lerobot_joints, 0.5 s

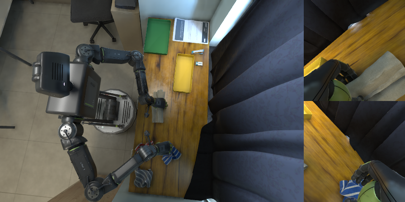R joints 90 61 -93 104 -113 56 -142, 540 -268 897, 0 0 -100, 98 21 0, 44, tips 15 18 124, 21 76 125, 4 76 125, -13 77 121, -28 79 110. L joints 60 16 -81 95 25 -84 78, 510 -4 771, 2 0 -100, -100 -1 -2, 40, tips 15 -21 124, 21 -76 125, 4 -77 126, -12 -71 121, -28 -72 109. Torso joints 355. Base. Camera 467 -190 1922, -2 20 -98, 100 8 0
{"right_j1.pos": 89.7, "right_j2.pos": 61.0, "right_j3.pos": -93.2, "right_j4.pos": 103.7, "right_j5.pos": -112.5, "right_j6.pos": 55.8, "right_j7.pos": -142.4, "right_grip.pos": 45, "right_thumb_x.pos": 14.5, "right_thumb_y.pos": 17.7, "right_thumb_z.pos": 124.3, "right_index_x.pos": 21.0, "right_index_y.pos": 76.2, "right_index_z.pos": 125.3, "right_middle_x.pos": 3.8, "right_middle_y.pos": 76.3, "right_middle_z.pos": 125.3, "right_ring_x.pos": -12.8, "right_ring_y.pos": 77.0, "right_ring_z.pos": 121.4, "right_little_x.pos": -27.5, "right_little_y.pos": 78.8, "right_little_z.pos": 109.7, "left_j1.pos": 60.3, "left_j2.pos": 16.4, "left_j3.pos": -80.8, "left_j4.pos": 95.0, "left_j5.pos": 24.6, "left_j6.pos": -83.6, "left_j7.pos": 77.6, "left_grip.pos": 42, "left_thumb_x.pos": 15.1, "left_thumb_y.pos": -21.3, "left_thumb_z.pos": 124.4, "left_index_x.pos": 21.0, "left_index_y.pos": -76.4, "left_index_z.pos": 125.4, "left_middle_x.pos": 3.6, "left_middle_y.pos": -76.7, "left_middle_z.pos": 125.7, "left_ring_x.pos": -12.2, "left_ring_y.pos": -71.3, "left_ring_z.pos": 121.4, "left_little_x.pos": -27.8, "left_little_y.pos": -72.2, "left_little_z.pos": 109.0, "t1.pos": 354.8, "forward.pos": 0.0, "left.pos": 0.0, "turn_left.pos": 0.0}

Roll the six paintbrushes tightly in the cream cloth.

{"right_j1.pos": 89.7, "right_j2.pos": 61.0, "right_j3.pos": -93.2, "right_j4.pos": 103.7, "right_j5.pos": -112.5, "right_j6.pos": 55.8, "right_j7.pos": -142.4, "right_grip.pos": 46, "right_thumb_x.pos": 14.8, "right_thumb_y.pos": 18.3, "right_thumb_z.pos": 124.3, "right_index_x.pos": 21.0, "right_index_y.pos": 76.3, "right_index_z.pos": 125.3, "right_middle_x.pos": 3.9, "right_middle_y.pos": 76.0, "right_middle_z.pos": 125.2, "right_ring_x.pos": -12.8, "right_ring_y.pos": 76.6, "right_ring_z.pos": 121.4, "right_little_x.pos": -27.4, "right_little_y.pos": 78.4, "right_little_z.pos": 109.6, "left_j1.pos": 58.0, "left_j2.pos": 20.1, "left_j3.pos": -81.3, "left_j4.pos": 103.7, "left_j5.pos": 22.9, "left_j6.pos": -87.7, "left_j7.pos": 80.3, "left_grip.pos": 27, "left_thumb_x.pos": 15.1, "left_thumb_y.pos": -29.0, "left_thumb_z.pos": 123.3, "left_index_x.pos": 20.4, "left_index_y.pos": -71.4, "left_index_z.pos": 124.9, "left_middle_x.pos": 3.7, "left_middle_y.pos": -74.7, "left_middle_z.pos": 124.9, "left_ring_x.pos": -12.1, "left_ring_y.pos": -70.3, "left_ring_z.pos": 121.2, "left_little_x.pos": -27.7, "left_little_y.pos": -72.0, "left_little_z.pos": 109.0, "t1.pos": 354.7, "forward.pos": 0.2, "left.pos": 0.0, "turn_left.pos": 0.0}
